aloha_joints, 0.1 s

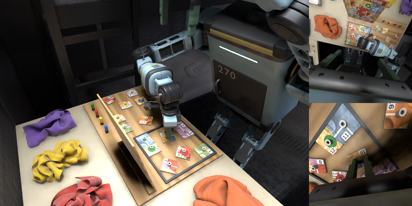R joints 93 20 -85 104 74 -93 113, 423 -36 35, 0 0 -100, -51 -86 0, 19. L joints 149 0 -82 58 121 -115 68, 432 -19 479, 0 0 -100, 0 -100 0, 110. Torso joints 455. Base. Camera 786 416 637, -43 -67 -61, -84 54 1
[2.598, 0.001, -1.423, 1.011, 2.109, -2.012, 1.185, 1.00, 1.622, 0.348, -1.482, 1.810, 1.289, -1.620, 1.974, 0.18, 0.455, 0.000, 0.000, 0.000]

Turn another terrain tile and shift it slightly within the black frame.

[2.598, 0.001, -1.423, 1.011, 2.109, -2.012, 1.185, 1.00, 1.622, 0.348, -1.482, 1.810, 1.288, -1.620, 1.975, 0.06, 0.455, 0.000, 0.000, 0.000]
